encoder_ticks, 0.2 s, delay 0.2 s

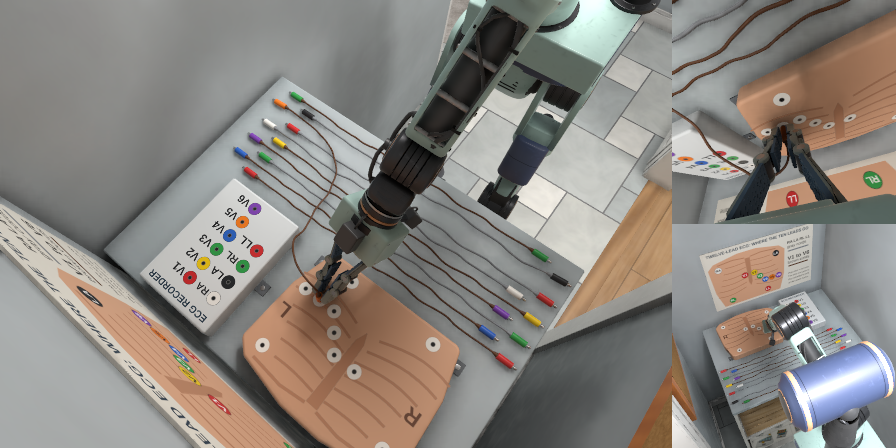R joints -19 42 -18 105 0 -1 21, 675 3 73, 58 -12 -80, 21 98 1, 10. Torso joints 395. Base. Camera 800 171 828, -28 -28 -92, -61 79 -5
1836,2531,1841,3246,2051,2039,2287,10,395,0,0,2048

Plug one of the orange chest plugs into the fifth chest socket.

1849,2539,1856,3239,2048,2048,2284,0,394,0,0,2048
